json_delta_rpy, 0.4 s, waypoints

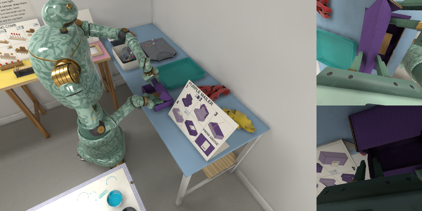R 538 -140 98, 89 26 -39, -27 96 2, 22. L 521 -20 157, 33 10 -94, -90 -27 -35, 37. Base. Camera 345 -1003 1058, 13 64 -76, 98 -20 0

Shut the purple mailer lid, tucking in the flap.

{"right": {"position": {"x": -50.6, "y": -23.5, "z": 25.8}, "rotation": {"roll": 0.2, "pitch": 0.1, "yaw": 0.2}}, "left": {"position": {"x": -18.8, "y": -6.5, "z": -19.9}, "rotation": {"roll": 0.2, "pitch": -1.3, "yaw": -0.2}, "grip": 0.38}, "base": {"forward": -0.1, "left": -0.1, "turn_left": 0.0}}
